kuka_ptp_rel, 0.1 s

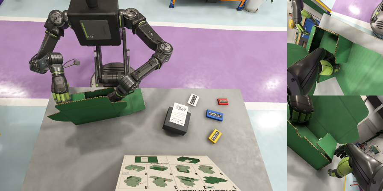R joints 48 33 -36 124 26 -90 30, 519 -143 870, 37 -6 -93, 89 31 34, 56, tips 15 12 125, 21 82 125, 4 83 126, -13 83 121, -27 85 109. L joints 85 37 -80 84 100 -66 -62, 557 115 820, 34 8 -94, 15 98 14, 0, tips 18 -41 124, 22 -56 125, 5 -49 124, -12 -50 122, -27 -52 109. Torso joints 250. Base. Camera 922 244 1657, -46 3 -89, 5 100 2

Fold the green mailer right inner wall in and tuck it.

R: PTP_REL {A1 -0.33, A2 0.08, A3 -0.07, A4 0.08, A5 -0.69, A6 0.79, A7 0.02}
R: GRIP(24.2)
R: SET_thumb({thumb_x 0.2, thumb_y 6.7, thumb_z -2.0})
R: SET_index({index_x -0.1, index_y -4.4, index_z -1.0})
R: SET_middle({middle_x 0.0, middle_y -3.2, middle_z -0.6})
R: SET_ring({ring_x 0.0, ring_y -1.4, ring_z 0.0})
R: SET_little({little_x 0.0, little_y -1.4, little_z 0.0})
L: GRIP(0.3)
